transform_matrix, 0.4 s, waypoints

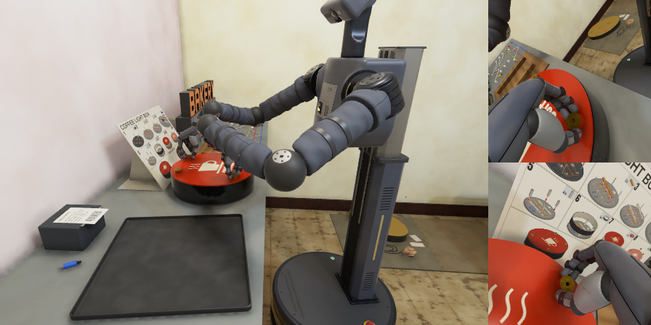R 612 -175 101, 2 0 -100, 91 -42 2, 22, tips 17 27 125, 24 62 125, 6 65 125, -10 42 56, -22 42 51. L 438 27 101, -1 -2 -100, 57 82 -3, 22, tips 13 -27 124, 24 -65 125, 6 -62 125, -10 -43 56, -22 -41 51. Base. Camera 481 927 504, -8 -92 -37, -100 9 0
right matrix: 0.416 0.909 0.018 0.612 0.909 -0.416 -0.001 -0.175 0.006 0.017 -1.000 0.101; gripper: 0.022; thumb: 0.017 0.027 0.125; index: 0.024 0.062 0.125; middle: 0.006 0.065 0.125; ring: -0.010 0.042 0.056; little: -0.022 0.042 0.051
left matrix: -0.820 0.572 -0.013 0.438 0.573 0.819 -0.022 0.027 -0.002 -0.026 -1.000 0.101; gripper: 0.022; thumb: 0.013 -0.027 0.124; index: 0.024 -0.065 0.125; middle: 0.006 -0.062 0.125; ring: -0.010 -0.043 0.056; little: -0.022 -0.041 0.051
base: 0.000 0.000 0.000

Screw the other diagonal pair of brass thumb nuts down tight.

right matrix: -0.375 0.927 0.016 0.610 0.927 0.375 0.003 -0.175 -0.003 0.016 -1.000 0.100; gripper: 0.028; thumb: 0.016 0.026 0.124; index: 0.024 0.065 0.125; middle: 0.006 0.069 0.125; little: -0.021 0.041 0.051
left matrix: -0.988 -0.154 0.003 0.438 -0.154 0.988 -0.017 0.028 -0.001 -0.017 -1.000 0.100; gripper: 0.027; thumb: 0.013 -0.025 0.124; index: 0.024 -0.068 0.125; middle: 0.006 -0.066 0.125; ring: -0.010 -0.042 0.056; little: -0.021 -0.041 0.051
